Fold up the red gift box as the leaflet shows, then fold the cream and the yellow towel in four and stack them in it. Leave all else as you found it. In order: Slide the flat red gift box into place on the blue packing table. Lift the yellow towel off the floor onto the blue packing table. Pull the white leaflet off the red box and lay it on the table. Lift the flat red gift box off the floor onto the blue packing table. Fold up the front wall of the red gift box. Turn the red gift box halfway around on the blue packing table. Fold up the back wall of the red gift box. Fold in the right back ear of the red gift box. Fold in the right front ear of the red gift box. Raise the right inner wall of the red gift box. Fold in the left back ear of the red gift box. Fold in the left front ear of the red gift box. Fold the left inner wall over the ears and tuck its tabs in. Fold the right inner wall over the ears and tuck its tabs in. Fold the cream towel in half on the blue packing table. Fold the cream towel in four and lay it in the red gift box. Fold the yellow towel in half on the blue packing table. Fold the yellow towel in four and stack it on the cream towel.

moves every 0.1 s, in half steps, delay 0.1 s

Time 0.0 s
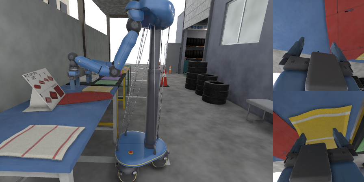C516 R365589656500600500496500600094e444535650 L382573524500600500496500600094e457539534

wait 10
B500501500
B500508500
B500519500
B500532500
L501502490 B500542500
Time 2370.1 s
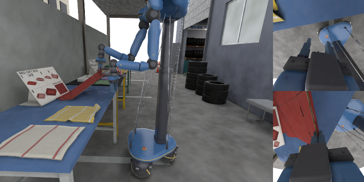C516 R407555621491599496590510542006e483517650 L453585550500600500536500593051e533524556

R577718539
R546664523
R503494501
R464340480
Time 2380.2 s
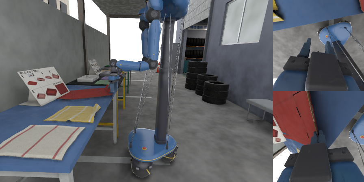C516 R426601630447581476574558534006e528524667 L453585551500600500536500593051e533524556

R507508503491500523500
hold
hold
hold
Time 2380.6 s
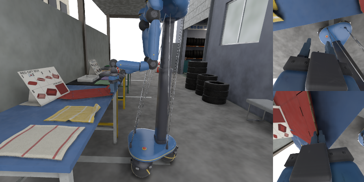C516 R427602631439574472567567532006e531523667 L453585551500600499536500593051e533524556

hold
hold
R499500498
hold
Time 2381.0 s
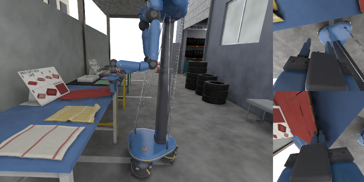C516 R427602631439575472567567532006e531523667 L453585551500600500536500593051e533524556

hold
hold
hold
R498500501500500500510
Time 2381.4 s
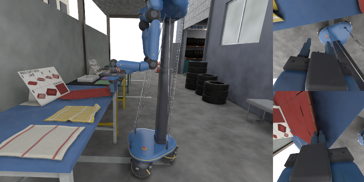C516 R427602630439575472567567532006e531523667 L453585551500600500536500593051e533524556

hold
hold
hold
hold
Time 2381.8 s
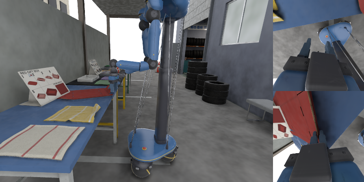C516 R427602631439575472567567532016e531523667 L453585551500600500536500593051e533524556

hold
hold
hold
hold
R492506503
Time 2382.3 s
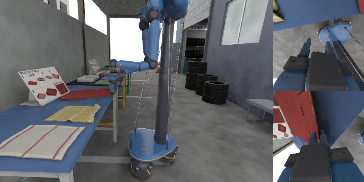C516 R427602631439575472567567532016e531523667 L453585551500600500536500593051e533524556

R484514505
R479516508
R482514509
R487508506
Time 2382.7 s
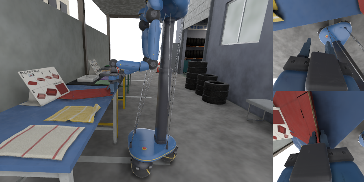C516 R423605632439574472567567531016e527524665 L453585551500600500536500593051e533524556

R497504502
hold
hold
hold
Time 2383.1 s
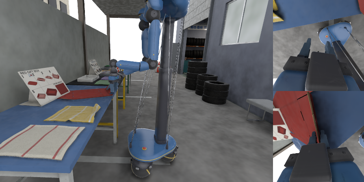C516 R422606632439574472567567532016e526524665 L453585551500600500536500593051e533524556

hold
R500498500500500500483
hold
R500500500
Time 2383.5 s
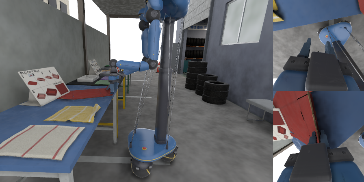C516 R422606632439574472567567532016e526524665 L453585551500600500536500593051e533524556

hold
hold
hold
hold
hold
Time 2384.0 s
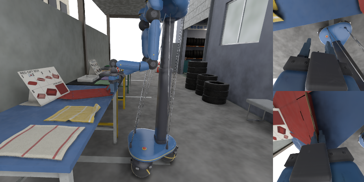C516 R422606632439575472568567532006e526524665 L453585551500600499536500593051e533524556

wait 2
R499496498508500486500
R496492498514500470500
R493490497517500463500
R493490497519500462500
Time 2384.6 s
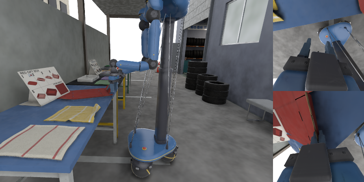C516 R422605632451584478576554536006e520524664 L453585551500600499536500593051e533524556

R496490498519500462500
R496492498519502462500
R496494498517502463500
R494492499515500464500
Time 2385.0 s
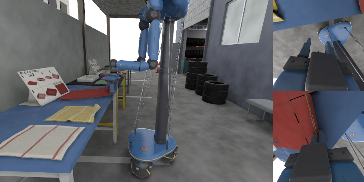C516 R421603632477597490588525541006e506524660 L453585551500600499536500593051e533524556

R497494499509500477500
hold
hold
hold
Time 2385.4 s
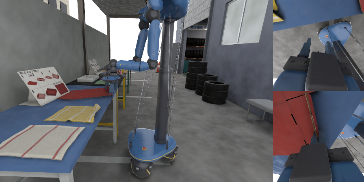C516 R420602631490599496590511542006e500523658 L453585551500600500536500593051e533524556

R501498502502500499500
hold
R500500500
R499490498
